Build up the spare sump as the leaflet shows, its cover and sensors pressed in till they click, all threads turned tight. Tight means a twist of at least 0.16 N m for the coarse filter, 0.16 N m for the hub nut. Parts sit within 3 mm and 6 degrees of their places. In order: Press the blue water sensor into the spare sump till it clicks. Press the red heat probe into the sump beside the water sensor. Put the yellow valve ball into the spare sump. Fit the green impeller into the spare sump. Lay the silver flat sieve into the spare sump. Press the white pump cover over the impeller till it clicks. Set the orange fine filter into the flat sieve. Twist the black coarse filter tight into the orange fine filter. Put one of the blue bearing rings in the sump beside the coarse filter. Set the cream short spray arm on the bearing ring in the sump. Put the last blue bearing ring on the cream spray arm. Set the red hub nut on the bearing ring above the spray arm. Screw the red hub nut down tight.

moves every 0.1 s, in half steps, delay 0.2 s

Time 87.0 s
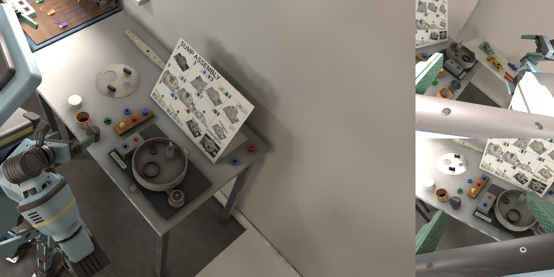C557 R437764416537554576592470476110e455788334 L377766519583507445452460422110e292827536

hold
R507498505498494502500
R517494512497488506500
R528496525495478511500
R534500539495472514500e561520553
R533512555495468514500e535522533
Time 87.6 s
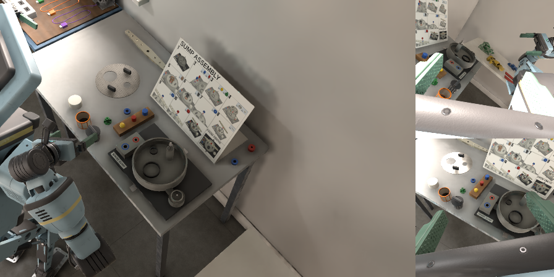C557 R440763419528557578595473486110e461789339 L377766519583507445452460422110e292827536

R530524563494468517500e509520505
R527536570494468517500e502514500
R524550580496468516460
R518558587496470516460
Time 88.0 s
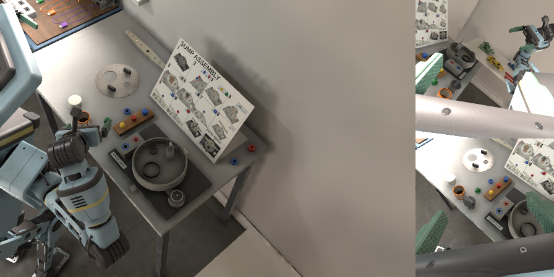C557 R448769434498562578598487513110e466793343 L377766519583507445452460422110e292827536

R514562585496472516460
R514564585495472514460
R516564583497474508460
R515556573498476504471
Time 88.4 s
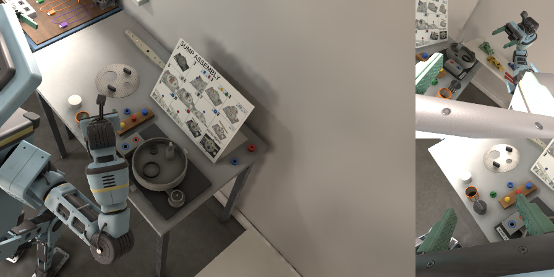C557 R450781450476564574595498532067e471792348 L377766519583507445452460422110e292827536

R511542557498480500500
R507524533498488498500
R503508512500496500500
hold
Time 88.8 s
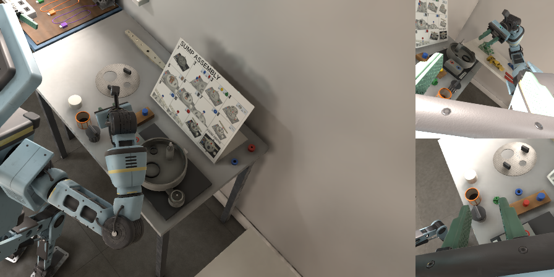C557 R453790462465565568589500546038e477791357 L377766519583507445452460422110e292827536

hold
hold
B500498496
B501492485
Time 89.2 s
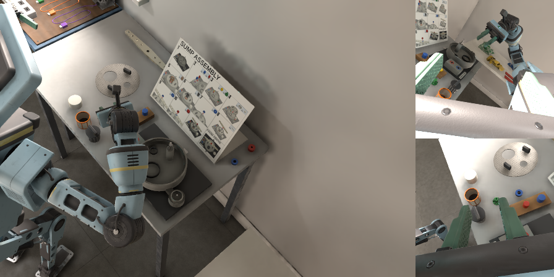C557 R453790462465564568589500546038e477791357 L377766519583507445452460422110e292827536

B503485470
B504477457
B504471447
B504468440
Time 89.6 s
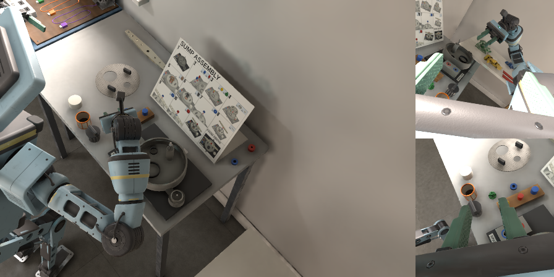C557 R461790452470564571592500539038e477791345 L390766515579507438446460426110e308827538

B504467437
R498500500 B504468439
B503471444
B503476454
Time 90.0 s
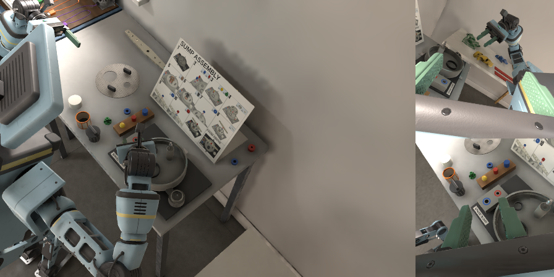C557 R480790424484564575598500521038e475791316 L421766498566507425433460437110e344827537

B502482465
B502490479
hold
hold
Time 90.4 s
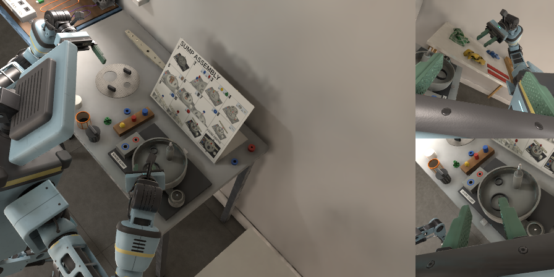C557 R488790405492564576599500510038e472791299 L438766486557507418427460445110e365827533

hold
hold
hold
hold
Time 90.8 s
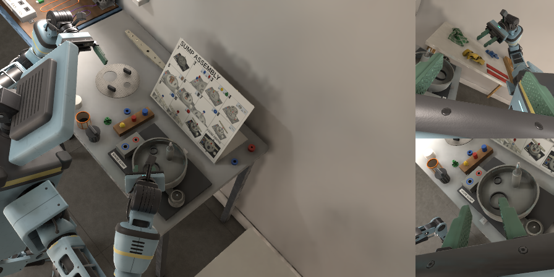C557 R487790406492564576599500510038e471791299 L437766487557507418427460445110e365827533

hold
L506504497506494501500
L513510493510488503500
L519516490517480506500
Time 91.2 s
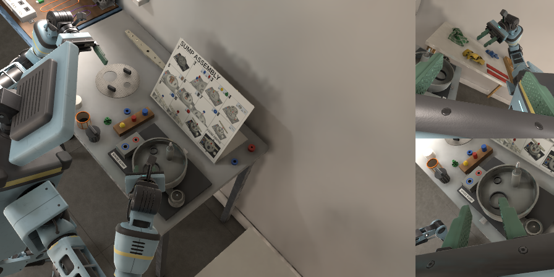C557 R488790406492564576599500510038e472791299 L438766486560510420429461442110e365826533

L523522490521474508500
L525524492523472510500
L527526491521472510500
L527528491521472510500
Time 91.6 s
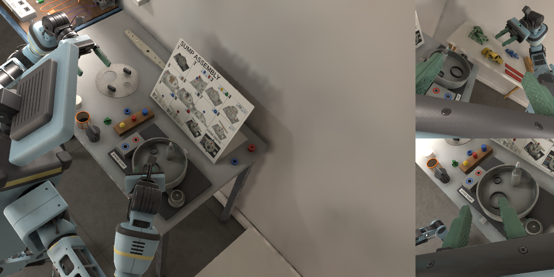C557 R488790406492564576599500510038e472791299 L443771484570523433441467427110e362821536

L526532494521472512500
L526534496519472512500
L526538496517472512500
L526544498517472514500
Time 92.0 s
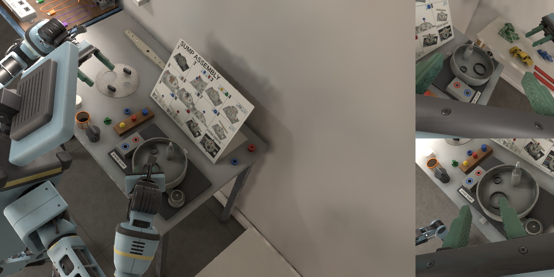C557 R488790406492564576599500510038e472791299 L449777483580538453460475412110e363814538

L526550500517472514460
L526558502517472514460
L527564506515472515460
L527576512515470515460
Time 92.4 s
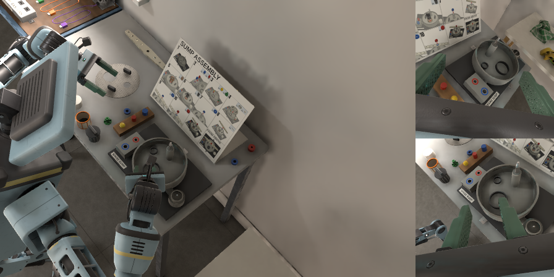C557 R488790406492564576599500510038e472791299 L454789483582551476482484403089e367810537

L528590516515470515473
L526596522513472513500
L526600526513474511500
L527600530511476507500
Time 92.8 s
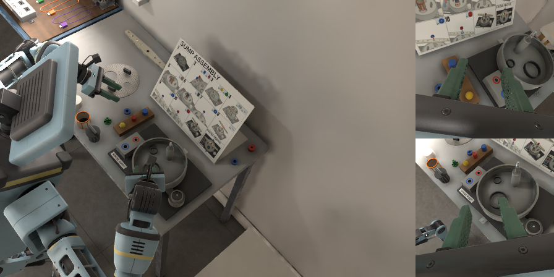C557 R488790406492564576599500510038e472791299 L460807486579561500504494400047e372813535

L529600529507478505500
L531598533502480504500
L533592533502482502500
L529572527502486500500
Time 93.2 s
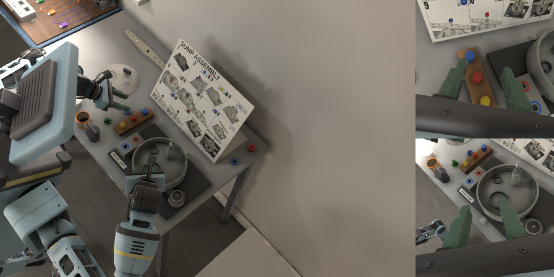C557 R488790406492564576599500510038e472791299 L466828493575564516521499402047e373822531

L522550520500490500500e501518492
L511524511
L502508504500498500500
hold
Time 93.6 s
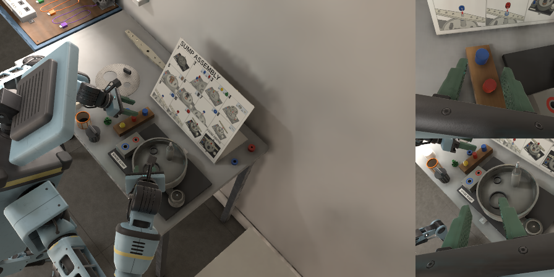C557 R488790406492564576599500510038e472791299 L471840497573564522528500404047e373827529

hold
L512508503
L525520508
L535532513
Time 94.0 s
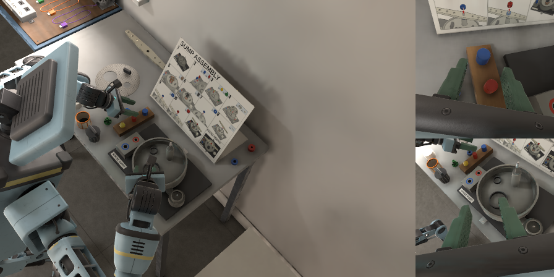C557 R487790406492564576599500510038e472791299 L473841498573564522529500404047e373828529

L538536515
L533532513
L525524510
L514512505
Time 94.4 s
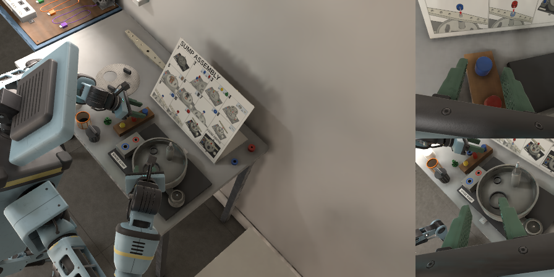C557 R488790406492564576599500510038e472791299 L479847500573564522529500404047e376830527

hold
hold
L500500500500500500460
L500500502500500500460
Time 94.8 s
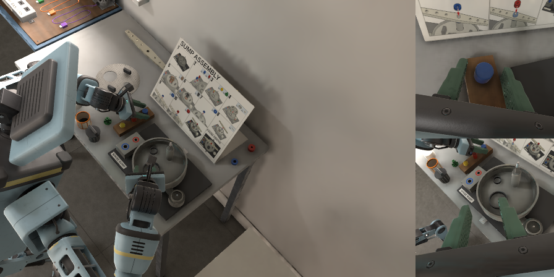C557 R488790406492564576599500510038e472791299 L481849501573564522529500404047e376831526

L500500500500500500460
hold
hold
hold
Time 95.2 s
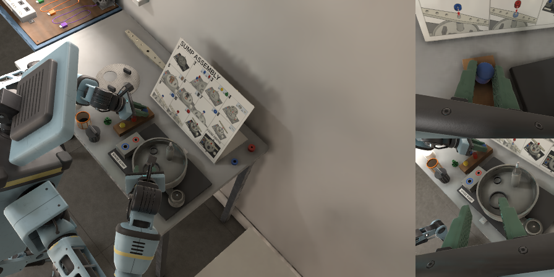C557 R488790406492564576599500510038e472791299 L481849501573564522529500404022e376831526

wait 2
L500484500
L500468500
L498450496500502500500
L495442486500508500500
L488446459500518500500
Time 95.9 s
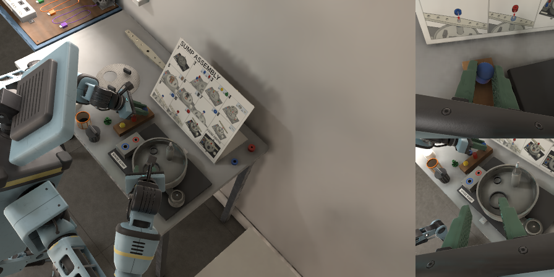C557 R488790406492564576599500510038e472791299 L481844501573564522529500404022e378828527

L480458432500528500500e503478508
L474468412500530500500e504484504
L471474406500528500500e512490497
L469482402500524500500e519496490
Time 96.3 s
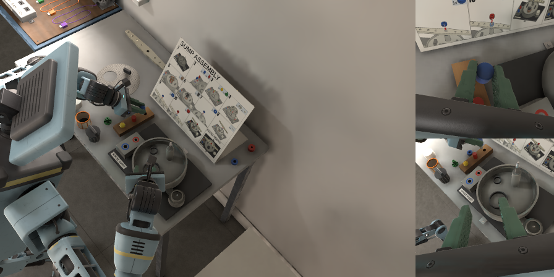C557 R488790406492564576599500510038e472791299 L478834491576564511514500401022e379823528

L465490403500520502500
L463498405498518502500
L464508411498518502500
L472516432500514500500
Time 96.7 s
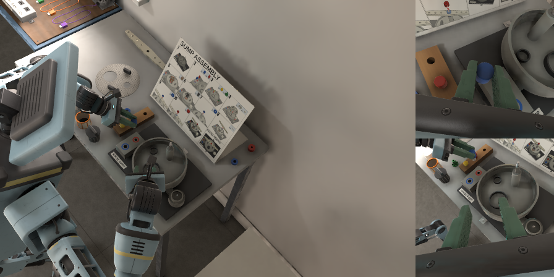C557 R488790406492564576599500510038e472791299 L471830470576565498497500400022e384823525

L482518455500510498500
L492514479500506498500
L497506494500504500500
L500500500
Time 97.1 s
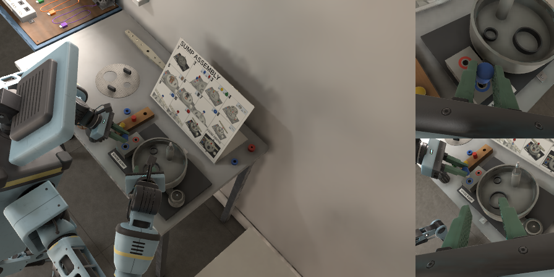C557 R488790406492564576599500510038e472791299 L465834457576564490488500401022e385827522

hold
hold
L500504500
L500508500
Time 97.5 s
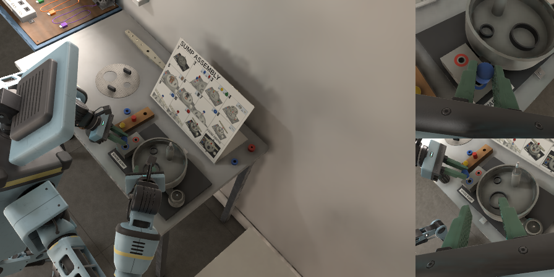C557 R488790406492564576599500510038e472791299 L465834457576564490486500401022e385827522

L500510502
L502510502
L502512500
L500512500
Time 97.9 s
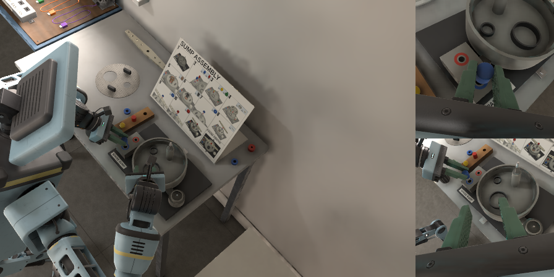C557 R488790406492564576599500510038e472791299 L465836457576564490487500401022e384828522

L500512500
L500510500
L500510500
L500510502
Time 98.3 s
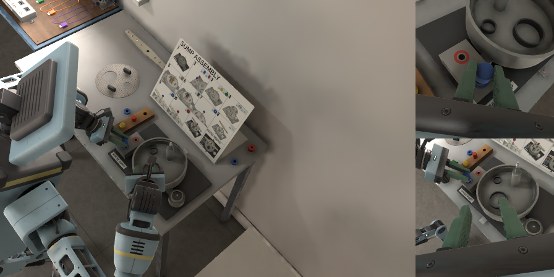C557 R488790406492564576599500510038e472791299 L465838457576564490486500401022e384829522

L500510500
L500510500
L500512500
L500512500
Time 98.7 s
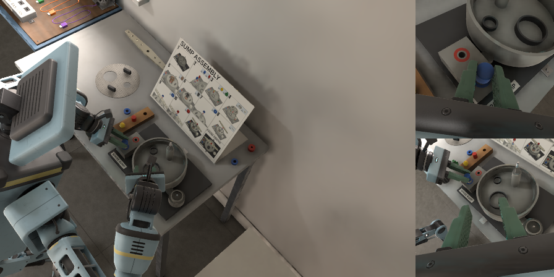C557 R488790406492564576599500510038e472791299 L465840457576564490486500401022e383831522

L500510500e498498502
L500510500
L500510500
L500510500
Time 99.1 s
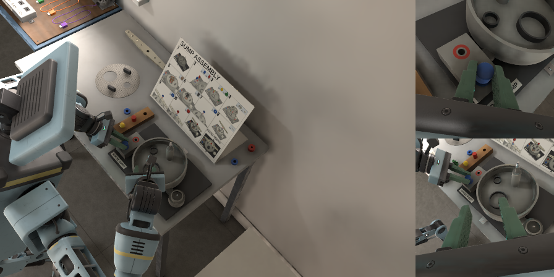C557 R488790406492564576599500510038e472791299 L465843457576564490486500401022e382831522

hold
hold
L500514500
L500520500
L500526500500500502500
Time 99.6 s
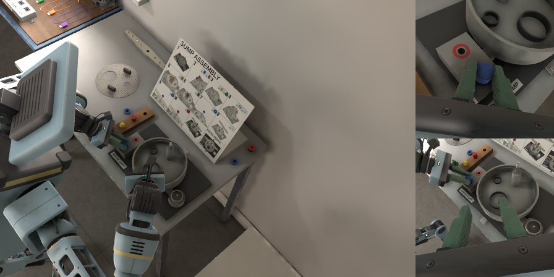C557 R487790406492564576599500510038e472791299 L465843457576564490486500401022e381832522

L500532500
hold
hold
hold
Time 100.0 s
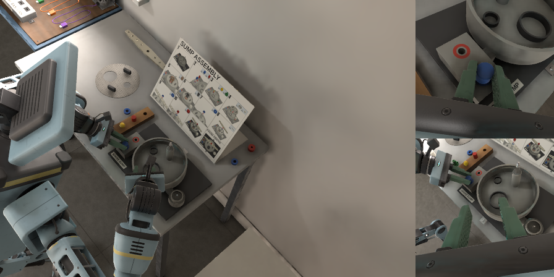C557 R487790406492564576599500510038e472791299 L465843457578562490486500401022e381833522

L500522500
L500512500
L500504500
L500498500
L500496500
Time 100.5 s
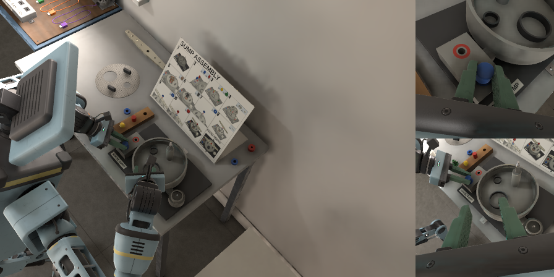C557 R488790406492564576599500510038e472791299 L465843457577563490486500401022e381832522

hold
hold
L500500500500500500500
hold
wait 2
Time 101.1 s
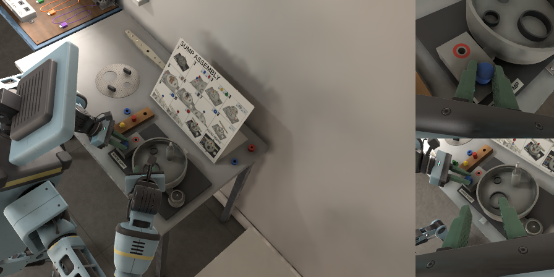C557 R488790406492564576599500510038e472791299 L465843457576564490486500401022e382832522

hold
hold
hold
hold
L500500500500500500515
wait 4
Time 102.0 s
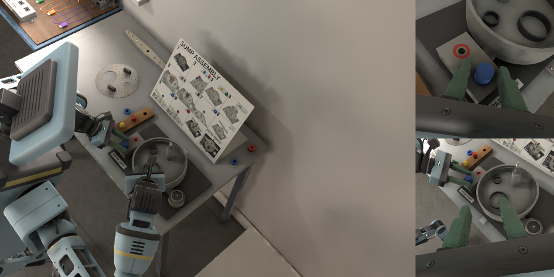C557 R488790406492564576599500510038e472791299 L465843457576564490486500401037e382832522

hold
L500480500
L498460504498498500500
L494444525498496498500
L489442551500492496500
L484464582500486496500
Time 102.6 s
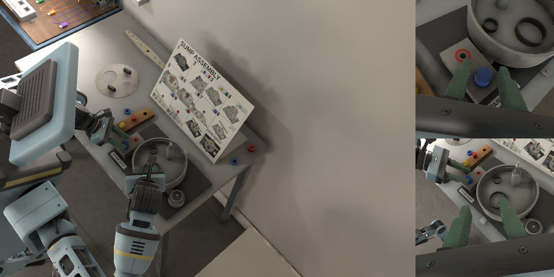C557 R488790406492564576599500510038e472791299 L465836459577563490488500401037e382828523

L481496600500482498507e434492542
L482522608500484504500e423496539
L483532602501486508500e431498531
L487532582499488508500e446500521
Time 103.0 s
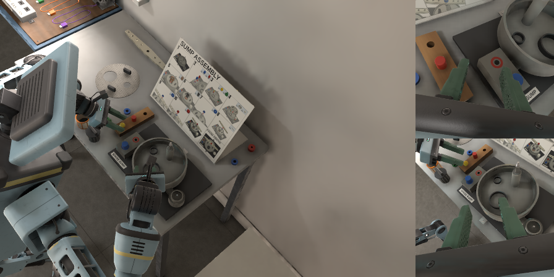C557 R488790406492564576599500510038e472791299 L461833479578563499499500400044e370826531

L493526557499490508500
L499514530
hold
hold
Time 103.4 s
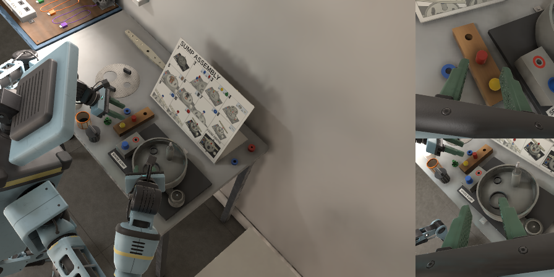C557 R488790406492564576599500510038e472791299 L460838492574567504506499400044e362826535

hold
L508508499
L516516501
L526526500502498500500
L532532499
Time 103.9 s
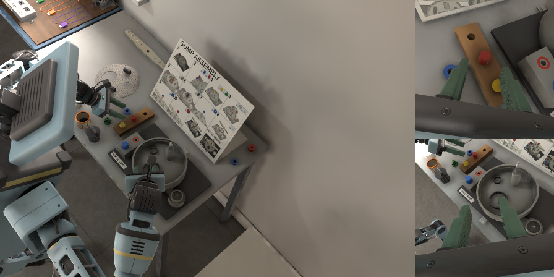C557 R488790406492564576599500510038e472791299 L461840492574567504506499400044e363827534

L534534501
L532532501
L526526502
L518518500
